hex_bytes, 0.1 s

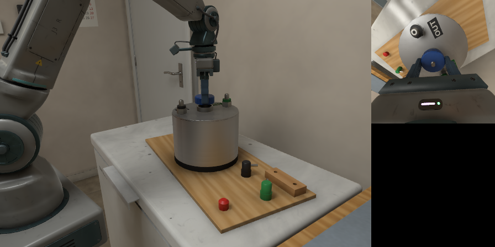R 50 196 805, -1 100 0, 4 0 100, 59. Camera 416, -1 33 94, 100 4 0

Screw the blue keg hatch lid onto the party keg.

7FF8078228008008008DF
